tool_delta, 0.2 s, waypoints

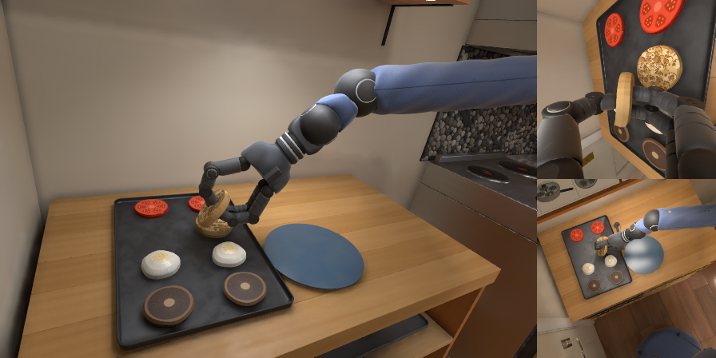R -63 322 535, -69 71 -17, 69 71 17, 10, tips 0 -20 158, 15 13 160, -15 12 160. Base. Camera 1282, 6 41 91, 99 -14 0

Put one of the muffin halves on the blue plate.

R497538461500506506498t500502500i500500500m500500500
